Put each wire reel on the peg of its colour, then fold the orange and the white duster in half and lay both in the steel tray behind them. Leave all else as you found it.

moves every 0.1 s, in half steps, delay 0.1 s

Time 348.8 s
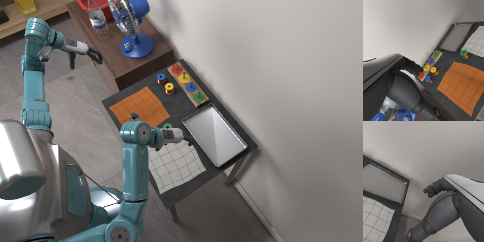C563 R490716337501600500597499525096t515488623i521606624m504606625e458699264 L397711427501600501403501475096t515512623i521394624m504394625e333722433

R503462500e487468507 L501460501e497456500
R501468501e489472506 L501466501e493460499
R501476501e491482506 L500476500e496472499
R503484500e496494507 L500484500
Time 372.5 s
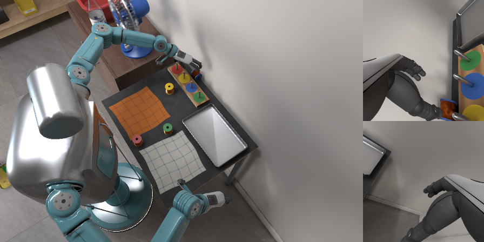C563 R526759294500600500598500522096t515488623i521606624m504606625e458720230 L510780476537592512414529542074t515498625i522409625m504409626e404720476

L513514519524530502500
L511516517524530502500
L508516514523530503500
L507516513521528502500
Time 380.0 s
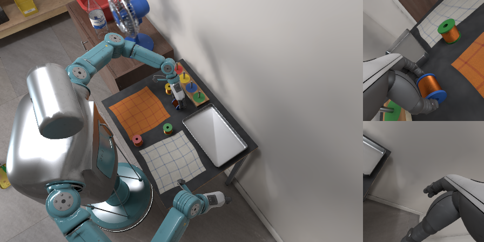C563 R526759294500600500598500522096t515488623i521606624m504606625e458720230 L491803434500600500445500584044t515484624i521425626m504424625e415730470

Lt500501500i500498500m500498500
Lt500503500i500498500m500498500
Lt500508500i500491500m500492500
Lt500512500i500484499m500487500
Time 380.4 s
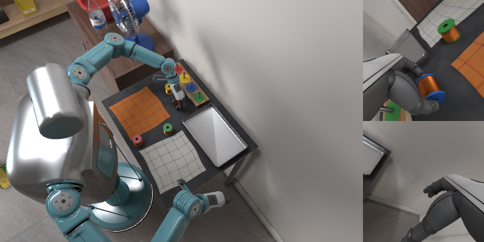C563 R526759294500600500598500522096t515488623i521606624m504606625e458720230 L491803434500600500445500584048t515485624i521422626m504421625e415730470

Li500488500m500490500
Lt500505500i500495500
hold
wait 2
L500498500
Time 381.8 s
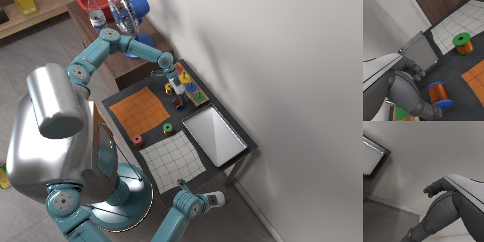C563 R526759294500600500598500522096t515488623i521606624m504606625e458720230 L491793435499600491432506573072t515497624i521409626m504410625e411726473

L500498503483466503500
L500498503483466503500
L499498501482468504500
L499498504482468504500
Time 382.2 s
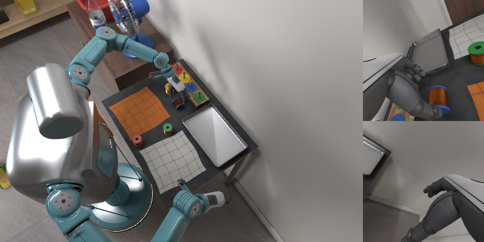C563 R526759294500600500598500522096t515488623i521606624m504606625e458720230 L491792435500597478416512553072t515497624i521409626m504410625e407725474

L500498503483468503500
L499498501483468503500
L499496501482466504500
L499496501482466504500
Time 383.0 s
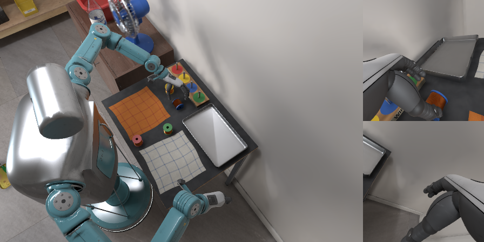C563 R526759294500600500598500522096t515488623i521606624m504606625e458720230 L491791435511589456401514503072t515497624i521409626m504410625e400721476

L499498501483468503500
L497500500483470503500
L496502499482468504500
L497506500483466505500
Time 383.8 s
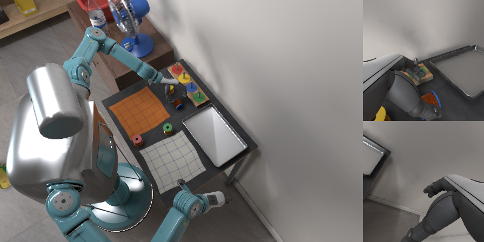C563 R526759294500600500598500522096t515488623i521606624m504606625e458720230 L490792434531577444411503455072t515497624i521409626m504410625e392726475

L499506501490482501500
L499504501496490501500
hold
hold
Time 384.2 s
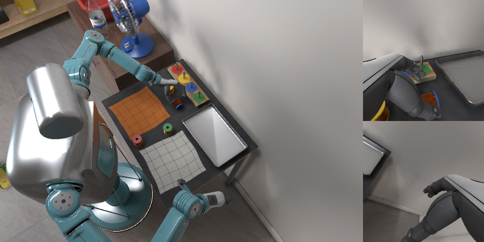C563 R526759294500600500598500522096t515488623i521606624m504606625e458720230 L490792435537574444416500445072t515497624i521409626m504410625e390730474

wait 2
L500512500t500496500i500504500m500504500
L500526500t500490500i500509500m500510500e504514496
L500538500t500489500i500511500m500512500
L500540500t500489500i501511500m500512500
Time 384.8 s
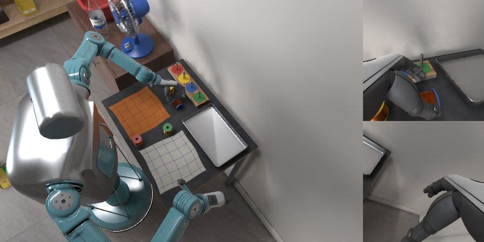C563 R526759294500600500598500522096t515488623i521606624m504606625e458720230 L490795435536575444416500445064t515493625i521413626m504414625e390731474

L499536499t500490500i501512500m500512500
L500528500t500490500i500512500m500507500
L500518500t500492500i500506500m500506500
L499512499t500497500i500504500m500500499
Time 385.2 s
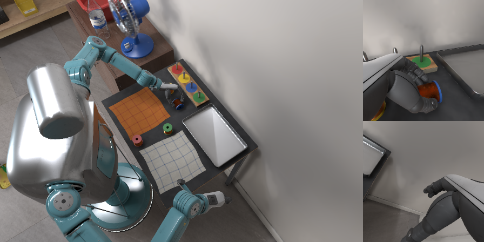C563 R526759294500600500598500522096t515488623i521606624m504606625e458720230 L490802435537574444416500445037t515480625i521429626m504427626e390737472

L497508500t500496499i500504499m500503499
Lt501485496i499511497m500507498
Lt501475493i499517495m500512497
Lt501473491i499518494
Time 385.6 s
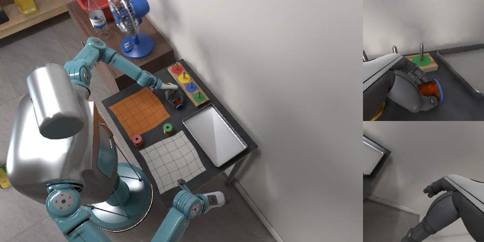C563 R526759294500600500598500522096t515488623i521606624m504606625e458720230 L490803435537574444416501445034t516478624i521431625m504427625e390738471

Lt501472491i499519494m500513496
hold
Lt501474492
Lt501475493i499517495m500512497
Lt500477493i499516495m500511497
Lt500478494i499515496
L500500500500500500500t500480494i499514496m500510497
hold
hold
hold
L500500500
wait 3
Lt500480495i500513497
L499502501t500490498i500506499m500504499
L497506500t500501500i499500500m500499500
L497508500i500499500
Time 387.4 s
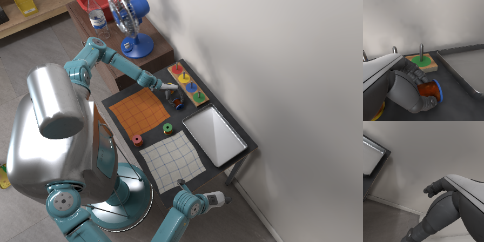C563 R526759294500600500598500522096t515488623i521606624m504606625e458720230 L491803435537574444416501445033t515478624i521432626m504428625e390738471

L497506500500500503500t500501500i500499500m500499500
Lt499502500i500499500m500498500
Lt499503500i500498500m500497500
Lt499504500i500494500m500497500
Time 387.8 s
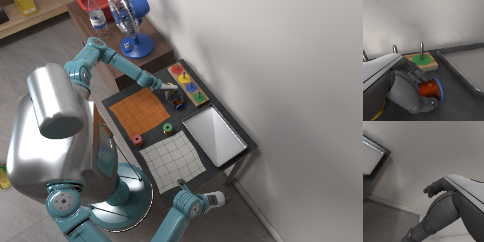C563 R526759294500600500598500522096t515488623i521606624m504606625e458720230 L490804435536575444416500445039t516481624i521428626m504425626e391738471

Lt500502500i500494499m500499500
Li500497500
hold
L500500500
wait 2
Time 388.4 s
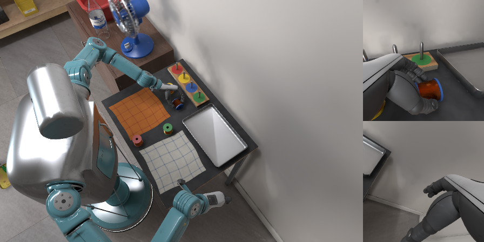C563 R526759294500600500598500522096t515488623i521606624m504606625e458720230 L490804435536575444416500445045t515483624i521423626m504423626e391738471

Lt500496500i500505499m501504499
Lt500491500i500510499m501510499
Lt500497500i500502500m500501500
Lt500489498i500505499m500503499
Lt501480495i499510497m500506498
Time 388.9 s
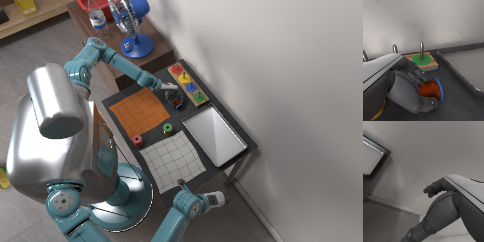C563 R526759294500600500598500522096t515488623i521606624m504606625e458720230 L490804435536575444416500445037t515480625i521429625m504427626e391738471

Lt502475493i499515496m500509497
Lt501481495i499512497m500508498
Lt501484496i500511498
hold
Lt501483496
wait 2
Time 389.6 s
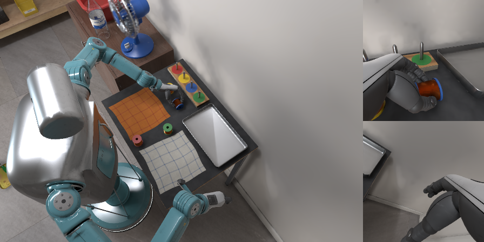C563 R526759294500600500598500522096t515488623i521606624m504606625e458720230 L490804435536575444416500445034t515478624i521430625m504427625e391738471

L500494500
L500488500
L501476499t501482496i499511497m501508498
L501468499t502479495i499513497m501509498
L500468500t502476493i499514496m501510497
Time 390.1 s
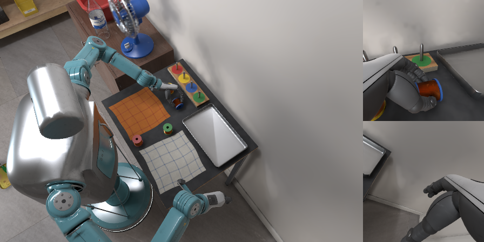C563 R526759294500600500598500522096t515488623i521606624m504606625e458720230 L490802435536575444416500445034t515478624i521430625m504427625e390736472

L499474501t503475493i500515496
L499484501m500510497
L500494500
hold
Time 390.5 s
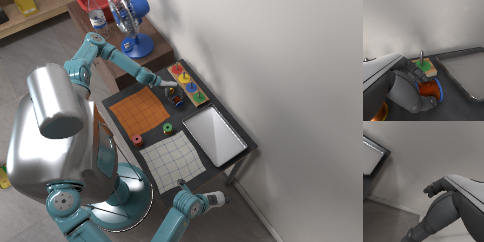C563 R526759294500600500598500522096t515488623i521606624m504606625e458720230 L490796435536575444416500445034t515478624i521431625m504427625e390732474

hold
L500498500507504499500
L500496500517510497500
L501494499525516497500
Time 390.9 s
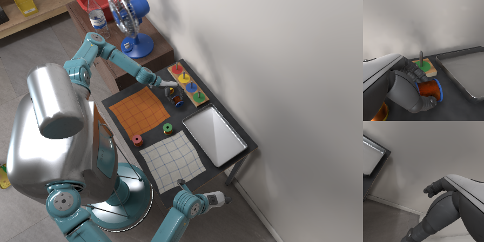C563 R526759294500600500598500522096t515488623i521606624m504606625e458720230 L490796435536576446415502447033t515478624i522431625m504427625e390732474

L501494499528518498500
L501496499531520498500
L500496500531520498500
L500494500531520498500
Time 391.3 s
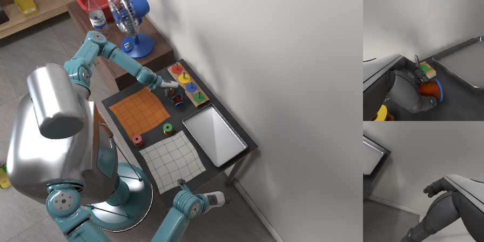C563 R526759294500600500598500522096t515488623i521606624m504606625e458720230 L490796435531585457410513459033t515478624i522431625m504427625e392731474

L501494499531520498500
L501494499531520498500
L500496497531520498500
L499496499531520498500
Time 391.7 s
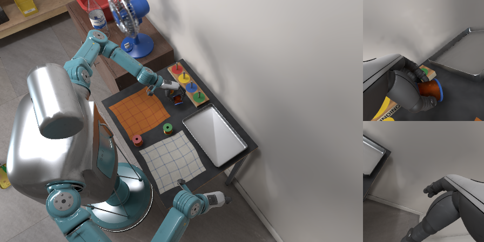C563 R526759294500600500598500522096t515488623i521606624m504606625e458720230 L490795436527593476405523479033t515478624i522431625m504427625e394730474

L499494499531518498500
L500496500531518498500
L501496499533520496500
L500496497531520498500
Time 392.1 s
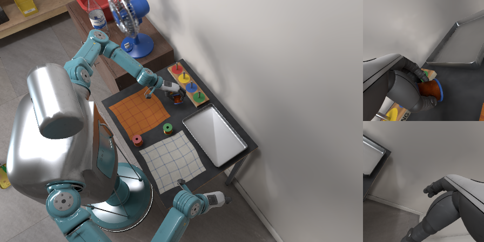C563 R526759294500600500598500522096t515488623i521606624m504606625e458720230 L490795436527596494404527498033t515478624i522431625m504427625e395729475

L499494499531520498500
L497496500531520498500
L500496500531520498500
L499498499531520498500
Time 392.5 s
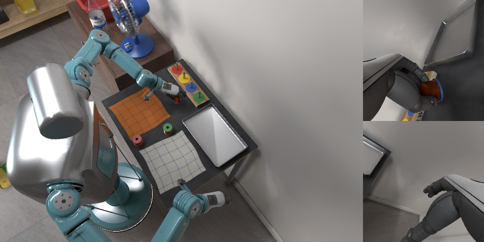C563 R526759294500600500598500522096t515488623i521606624m504606625e458720230 L490794437529595510405527517033t515478624i522431625m504427625e396729474

L499498499531520498500
L499498499531518498500
L499498499533518496500
L499498499533520496500
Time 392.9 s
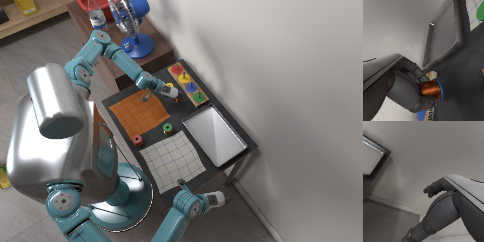C563 R526759294500600500598500522096t515488623i521606624m504606625e458720230 L490794437535589529410522538033t516478624i522431625m504427625e398730474

L499498499531520498500
L497498497531520498500
L499500499531520498500
L497502497531520498500e508498500
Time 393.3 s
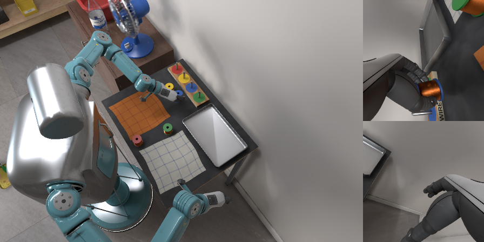C563 R526759294500600500598500522096t515488623i521606624m504606625e458720230 L490793437542579544418513555033t516478624i522431625m504428625e398731474

L499500499531518498500
L497498500525516497500
L497500500518512499500
L499500499511506500500
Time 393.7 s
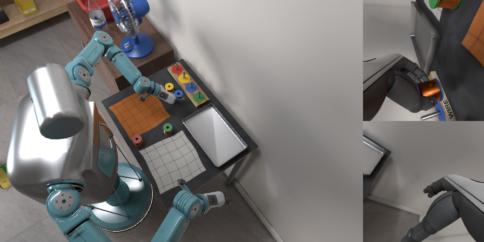C563 R526759294500600500598500522096t515488623i521606624m504606625e458721230 L490793438550569553426502567033t516478624i522431625m504428625e399731474

hold
hold
hold
L503484506
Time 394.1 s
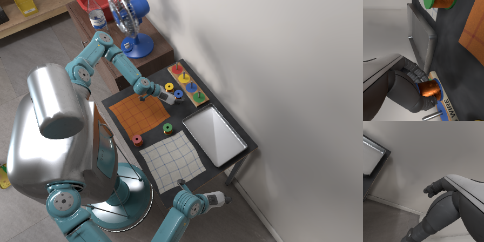C563 R526759294500600500598500522096t515488623i521606624m504606625e458721230 L490793438550567555427500568033t516478624i522431625m504428625e400731474

L510466513499500499500
L518448524
L528440534497500500500
L539452549497500500500
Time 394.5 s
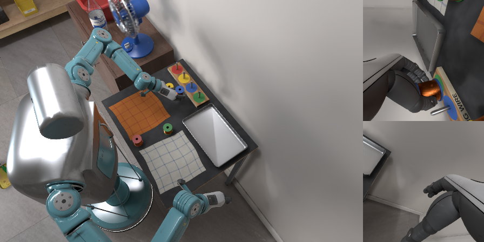C563 R526759294500600500598500522096t515488623i521606624m504606625e458721230 L493786441551567554427500568033t516478624i522431625m504428625e399727475

L547472560497500500500
L552490564497500497500
L550500563497500497500
L540504550
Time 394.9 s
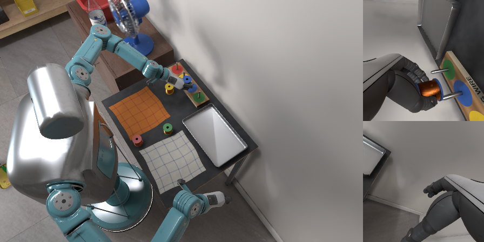C563 R526759294500600500598500522096t515488623i521606624m504606625e458721230 L503781454551568552427503568033t516478624i522431625m504428625e400723476

L526504533
L513502516500500500500
hold
L500500500
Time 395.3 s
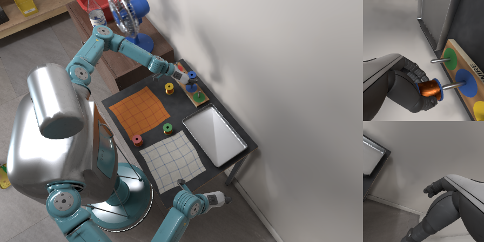C563 R526759294500600500598500522096t515488623i521606624m504606625e458721230 L508782460551568552427503568033t516478624i522431625m504428625e403724475

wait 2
L499504499
L500510497
L500514497
L499518499
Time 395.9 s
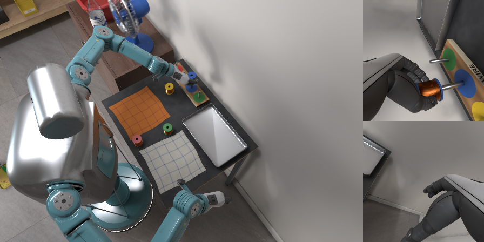C563 R526759294500600500598500522096t515488623i521606624m504606625e458721230 L508783460551569552427503568033t516478624i522431625m504428625e403725475

L499528499
L500536500
L500544500
L500546500
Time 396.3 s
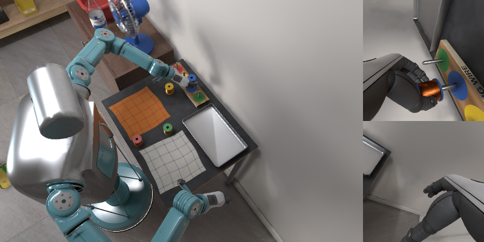C563 R526759294500600500598500522096t515488623i521606624m504606625e458721230 L508789460551568552427503568033t516478624i522431625m504428625e404728474

L499540499
L499530499
L500522500
L500514500
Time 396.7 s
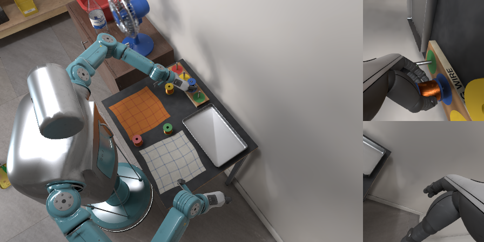C563 R526759294500600500598500522096t515488623i521606624m504606625e458721230 L508798460551568552427503568033t516478624i522431625m504428625e405733472

L499506499
hold
hold
Lt500475493i498514496m501510497
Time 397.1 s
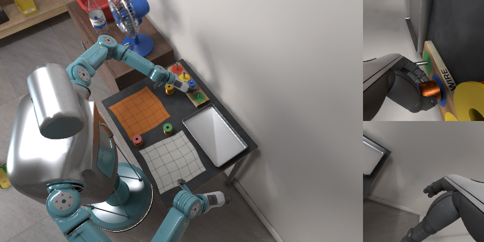C563 R526759294500600500598500522096t515488623i521606624m504606625e458721230 L508800460551568552427503568033t516478624i522431625m504428625e405735471

L501500499
L501502499
L500504500
L500504500
L500498500
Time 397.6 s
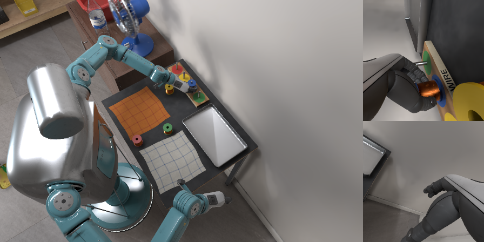C563 R526759294500600500598500522096t515488623i521606624m504606625e458721230 L508800460551568552427503568034t515478624i520431625m504427625e405735471

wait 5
L500500500t502481495i500511497m501508497
Lt501493499i500504499m500503499
Lt500501500i500499500m500499500
Lt500501500m500499500
Lt500501500i500498500m500498500
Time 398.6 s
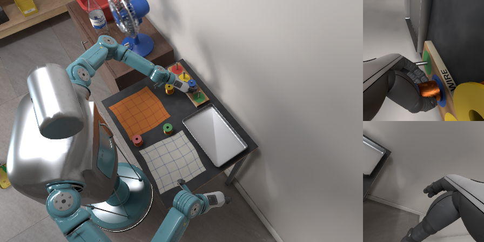C563 R526759294500600500598500522096t515488623i521606624m504606625e458721230 L508800460551568552427503568036t515479624i521430625m504427625e405735471

Lt500502500i500498500m500498500
Lt500506500i500494500m500495500
Lt500511500i500489500m500490500
Lt500514500i500485500m500486500
Lt500516500i500483500m500484500
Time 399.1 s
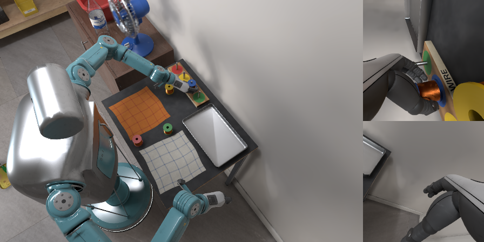C563 R526759294500600500598500522096t515488623i521606624m504606625e458721230 L508800460551568552427503568054t515488625i521420625m504418626e405735471

Lt500513500i500486500m500487500
Li500491500m500493500
hold
hold
